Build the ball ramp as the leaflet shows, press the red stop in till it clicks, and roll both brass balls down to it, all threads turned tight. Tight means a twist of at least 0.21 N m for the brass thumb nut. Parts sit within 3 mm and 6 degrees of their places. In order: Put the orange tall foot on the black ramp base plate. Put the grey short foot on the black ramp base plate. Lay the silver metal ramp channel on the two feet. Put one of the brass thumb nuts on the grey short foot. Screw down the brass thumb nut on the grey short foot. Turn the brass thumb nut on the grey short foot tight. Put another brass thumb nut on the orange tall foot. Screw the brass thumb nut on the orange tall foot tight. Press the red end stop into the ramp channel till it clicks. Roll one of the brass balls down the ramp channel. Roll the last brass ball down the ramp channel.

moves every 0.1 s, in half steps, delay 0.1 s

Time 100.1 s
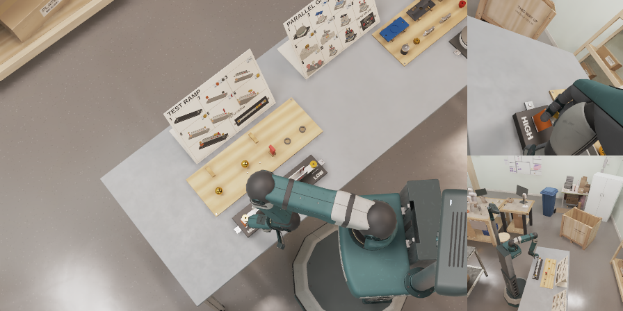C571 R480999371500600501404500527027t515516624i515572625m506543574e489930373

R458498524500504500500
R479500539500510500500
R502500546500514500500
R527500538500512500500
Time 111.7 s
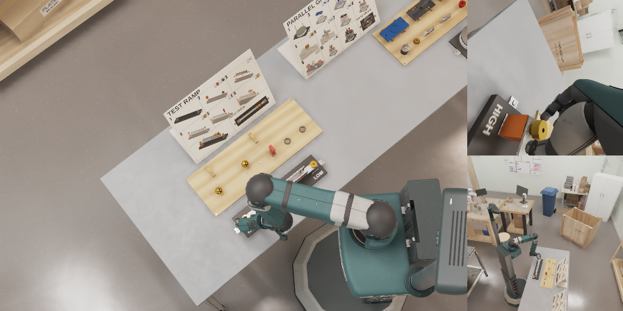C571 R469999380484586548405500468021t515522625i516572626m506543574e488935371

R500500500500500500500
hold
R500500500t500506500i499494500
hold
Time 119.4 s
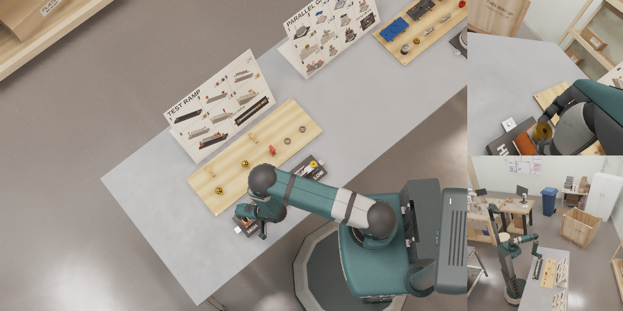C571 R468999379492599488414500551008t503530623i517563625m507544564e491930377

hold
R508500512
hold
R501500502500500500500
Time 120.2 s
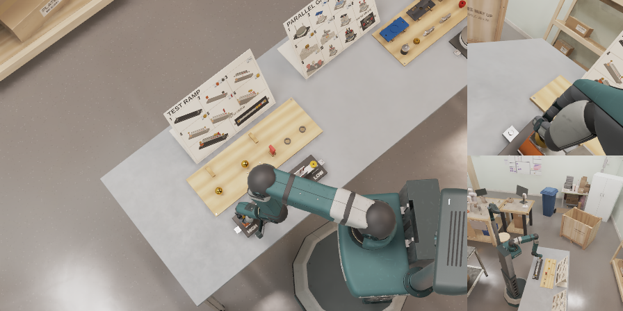C571 R466999379485597481421500561000t526554615i517554623m507545563e491931378

R518496500i505477488
R516498501
Ri505476487
R517498503t496504498i504478489
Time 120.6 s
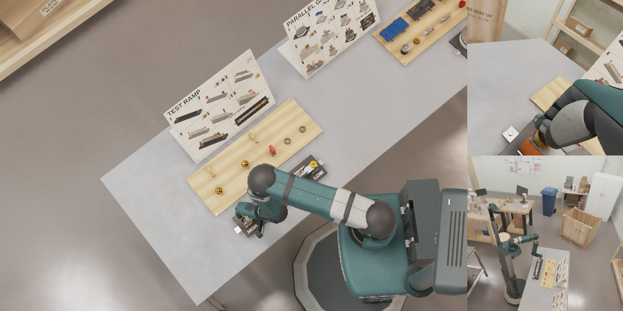C571 R467999379485597481421500561000t526555616i517554623m507545563e491931378

R520498508t494493502i502489495m500500502
R521498512502502499500t491476507i498508502m500499504
Rt491469507i497518503m500499509
Rt490469507i497520503
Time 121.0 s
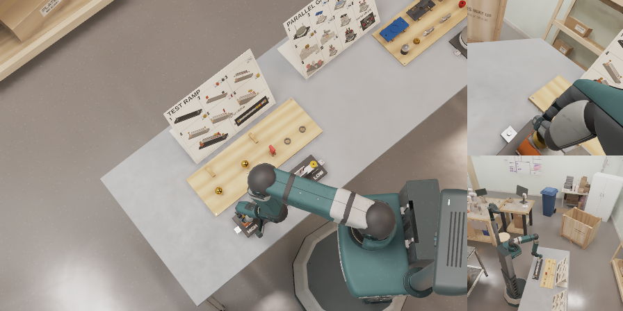C571 R467999380485597482421499562000t526551616i517556624m507544565e491931379

Rt486466507
Rt482464507i499504500m500500502
Rt479461506m500500502
Rt476458506
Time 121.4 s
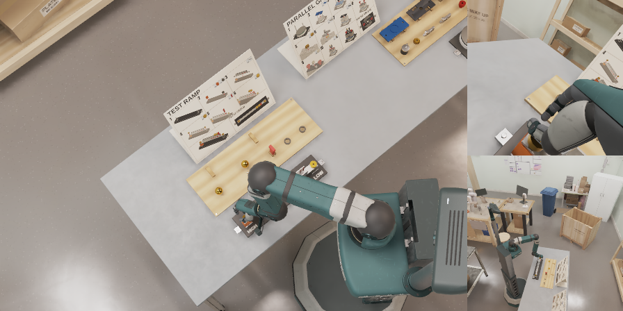C571 R466999382484597482422499563001t530543617i514575627m507544572e491931380

Rt473455504
R529504486t471455503
Rt468456500
Rt471458499
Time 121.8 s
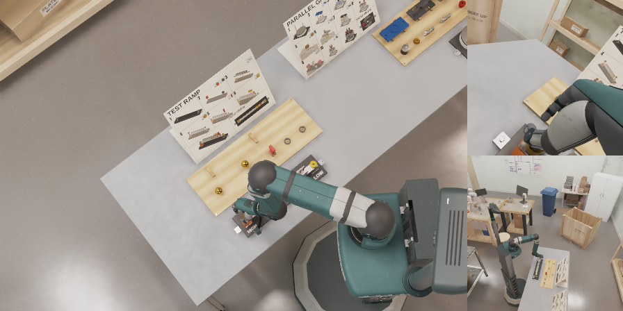C571 R466999382484597482423499563012t528532621i514574626m507543574e492929380

Rt495500500
R493500499507490497500t510518503
R496498495524462486500t513523503
R497498493541436478500t509517501
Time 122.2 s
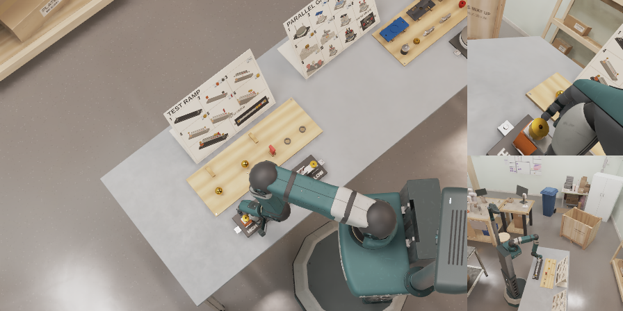C571 R469999381487598483420500561039t506505624i514574626m507543574e491931379

R496498491554420479500t505509500
R497500488559414485500
R500502487564416494500
R504502489555430500500
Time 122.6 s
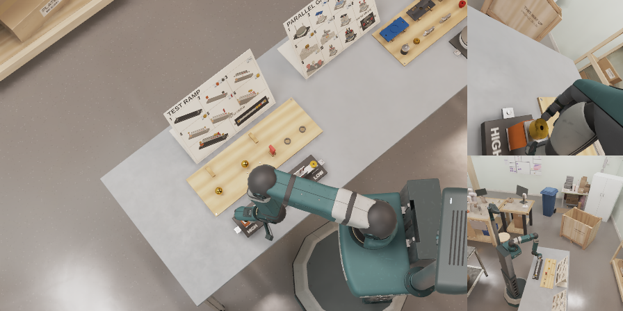C571 R469999381501599516401499511023t515521625i514574626m507543574e490929375

R504502494532462502500
R499500498512488501500
hold
R500500500
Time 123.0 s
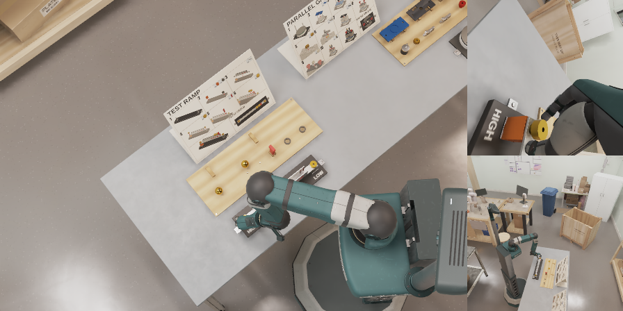C571 R469999380491591540402500478022t515521624i514574626m507543574e489932372

Rt500504500i500490500
R500500500500500500500
Rt500504500i501490500
Rt500505500
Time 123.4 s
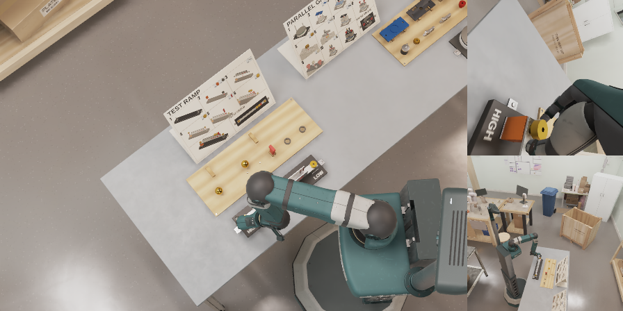C571 R469999380491591540402500478017t515524625i514567627m507543574e489932372

hold
Rt500505500
Rt500508498i502485496
Rt502520493i505472490m500500497
R501500502495506498500t503530487i507462482
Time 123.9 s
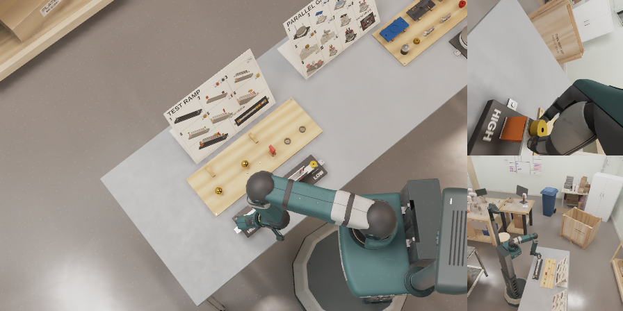C571 R469999380491591540402500478012t515528625i515565627m507543574e489932372

R502498504479526497500t503532487i507462481m500500497
R500498504461546497500i506462481m500500497
R501498506453558500500t505532487m500500497
R503498507453564503500t508533486m500500497
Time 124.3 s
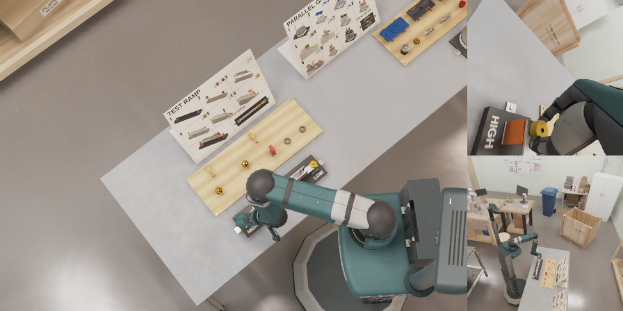C571 R468999380498596528400499495010t512528624i516562627m507544570e489930374

R505498511453566509500t511534486m500500497
R508498512455566513500
R510500511461562516500t518533487i506464482m500500497
R512500512468552516500
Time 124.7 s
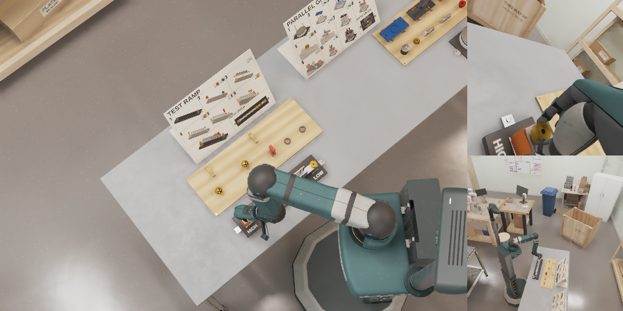C571 R468999380497600496408499540008t503529623i517562627m507544567e491929377

R510500506480530510500t522532487m500500497
hold
R505500496t522531487m500501498
hold
